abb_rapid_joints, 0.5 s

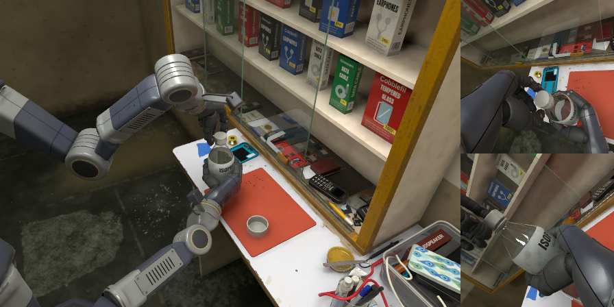R joints 24 18 -50 70 143 -23 -41, 578 36 101, 22 97 7, 97 -23 8, 33, tips 17 24 122, 21 75 125, 4 69 123, -12 71 121, -28 79 109. L joints -29 57 -8 74 -32 -115 57, 555 13 197, 0 0 -100, -77 -64 0, 12, tips 13 -40 124, 29 -79 128, 4 -54 118, -13 -77 122, -28 -80 109. Torso joints 497. Camera 263 -586 699, 38 67 -63, 87 -49 0
T_ROB_R: MoveAbsJ [24.0,17.7,-49.9,69.8,143.0,-22.6,-41.3], vmax, fine, tool0;
T_ROB_R: g_MoveTo 32.7;
T_ROB_R: Set_thumb [17.1,24.2,122.3];
T_ROB_R: Set_index [20.7,75.1,124.7];
T_ROB_R: Set_middle [4.5,68.7,122.5];
T_ROB_R: Set_ring [-12.2,70.8,120.6];
T_ROB_R: Set_little [-28.5,78.9,108.6];
T_ROB_L: MoveAbsJ [-29.4,56.7,-8.2,74.1,-31.8,-115.3,56.6], vmax, fine, tool0;
T_ROB_L: g_MoveTo 11.9;
T_ROB_L: Set_thumb [13.3,-39.8,123.5];
T_ROB_L: Set_index [28.8,-79.3,127.7];
T_ROB_L: Set_middle [3.7,-54.0,118.4];
T_ROB_L: Set_ring [-12.6,-77.2,121.9];
T_ROB_L: Set_little [-28.0,-79.6,109.3];
Set_torso [497.3];

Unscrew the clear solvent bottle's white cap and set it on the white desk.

T_ROB_R: MoveAbsJ [23.9,17.5,-49.8,69.6,143.2,-22.6,-41.4], vmax, fine, tool0;
T_ROB_R: g_MoveTo 17.9;
T_ROB_R: Set_thumb [17.5,61.6,109.4];
T_ROB_R: Set_index [20.8,54.0,120.7];
T_ROB_R: Set_middle [5.2,59.8,118.3];
T_ROB_R: Set_ring [-12.0,68.5,120.0];
T_ROB_R: Set_little [-27.3,74.2,108.5];
T_ROB_L: g_MoveTo 53.0;
T_ROB_L: Set_thumb [14.7,-13.2,124.2];
T_ROB_L: Set_index [21.4,-81.1,125.4];
T_ROB_L: Set_middle [3.9,-79.6,124.6];
T_ROB_L: Set_ring [-12.6,-91.3,121.2];
T_ROB_L: Set_little [-28.2,-94.1,107.4];
